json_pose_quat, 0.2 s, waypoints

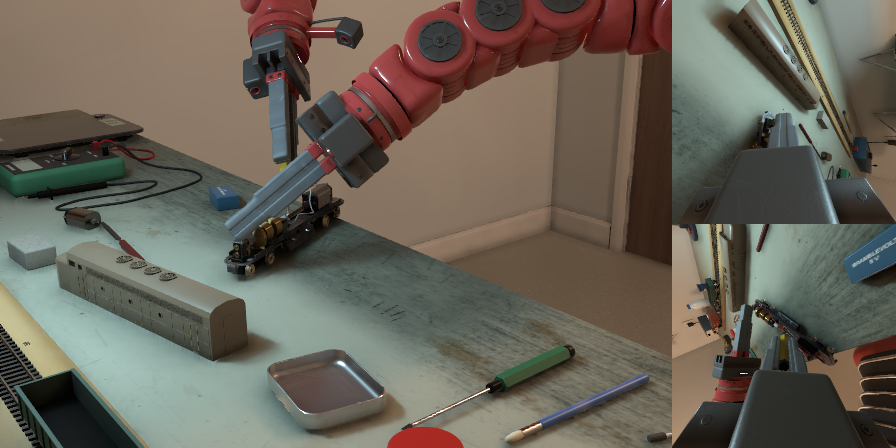R 544 -284 924, 40 64 -65, -61 -34 -72, 10. L 654 -185 899, 79 -22 -57, 43 -45 78, 0. Camera 991 447 1140, -54 -78 -32, -82 58 -3
{"right": {"position": [0.544, -0.284, 0.924], "rotation": [0.416, -0.818, 0.394, -0.045], "gripper": 0.010}, "left": {"position": [0.654, -0.185, 0.899], "rotation": [0.321, 0.782, 0.416, 0.335], "gripper": 0.000}}

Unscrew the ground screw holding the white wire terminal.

{"right": {"position": [0.544, -0.282, 0.923], "gripper": 0.001}, "left": {"position": [0.654, -0.185, 0.898], "rotation": [0.320, 0.783, 0.416, 0.334]}}
